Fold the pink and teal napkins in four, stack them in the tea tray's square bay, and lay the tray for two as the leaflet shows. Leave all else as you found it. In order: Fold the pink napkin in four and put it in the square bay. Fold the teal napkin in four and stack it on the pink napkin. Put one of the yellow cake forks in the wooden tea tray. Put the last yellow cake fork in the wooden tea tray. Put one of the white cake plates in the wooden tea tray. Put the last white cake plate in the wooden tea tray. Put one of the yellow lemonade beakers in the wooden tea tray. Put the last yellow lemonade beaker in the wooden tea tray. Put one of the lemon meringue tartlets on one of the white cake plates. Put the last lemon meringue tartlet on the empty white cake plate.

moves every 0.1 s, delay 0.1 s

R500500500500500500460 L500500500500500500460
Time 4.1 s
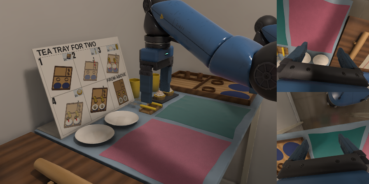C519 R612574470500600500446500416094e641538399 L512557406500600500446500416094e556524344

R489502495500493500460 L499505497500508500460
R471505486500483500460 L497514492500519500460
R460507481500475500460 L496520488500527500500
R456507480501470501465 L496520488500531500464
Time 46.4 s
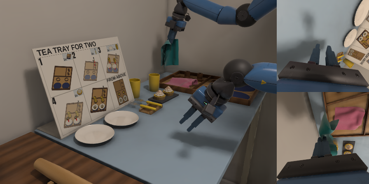C519 R543547585475595517578531445003e616508521 L538589423453582533433443547022e637535371

hold
hold
hold
R500500500
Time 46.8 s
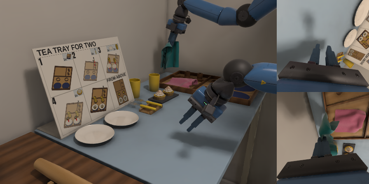C519 R544549586475595518578531445003e617508522 L538589423453582533433443547022e637535371

hold
hold
hold
R500514499500499500500
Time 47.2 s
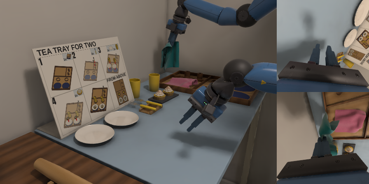C519 R544550586475595518578531445003e617508522 L538589423453582533433443547022e637535371

R501529499
R504539498
R507540496501500501500
R515536490503500503500
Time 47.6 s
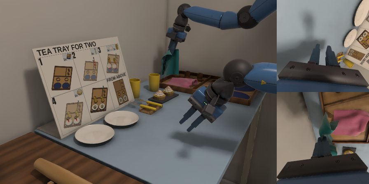C519 R545563585475595517578531446003e618509521 L538589423453582533433443547022e638535371

R523528484504500506500
R528524481505500507500
R528523481505500507500
R529524480505500507500
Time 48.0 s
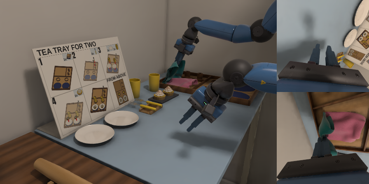C519 R555575579467591523575541448003e630523511 L538589423453582533433443547022e637535371

R528524481505500507500
R527525482505500508500
R525525483506500509500
R520524486507500510500
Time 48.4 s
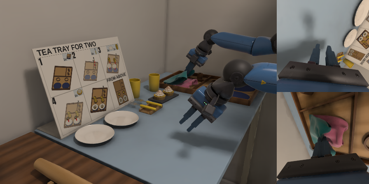C519 R567586570457585530570553451003e646533497 L538589423453582533433443547022e637535371

R514521490507500510519
R507513495505500507500
hold
R500501500500500500500
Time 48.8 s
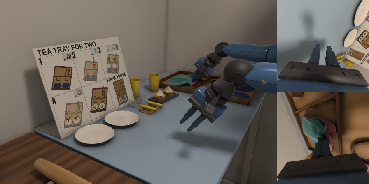C519 R572593567447576537563565457003e657537487 L538589423453582533433443547022e637535371

R500500500
hold
hold
hold
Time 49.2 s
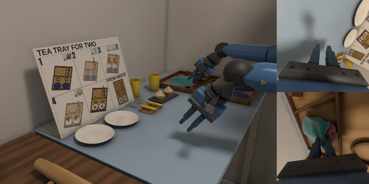C519 R572593567447576537563564456022e657537487 L538589423453582533433443547022e637535371

hold
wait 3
R499500500
hold
hold
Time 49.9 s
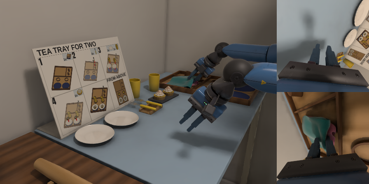C519 R572593567447576537563564456022e657537487 L538589423453582533433443547022e637535371

hold
R505482497
R510464494
R511454493
R510454493
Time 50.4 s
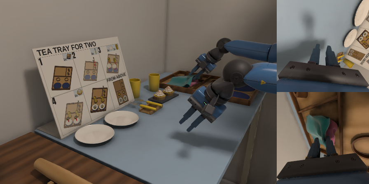C519 R574586565447576537563564456022e659537484 L538589423453582533433443547022e637535371

R505470496
R501490499
hold
hold
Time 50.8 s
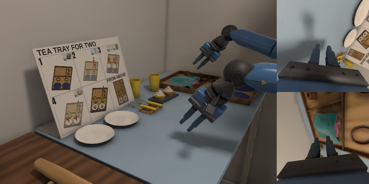C519 R577573563447576537563564456022e661537483 L538589423453582533433443547022e638535371

B500501500
B504504503
B512509507
B520516511
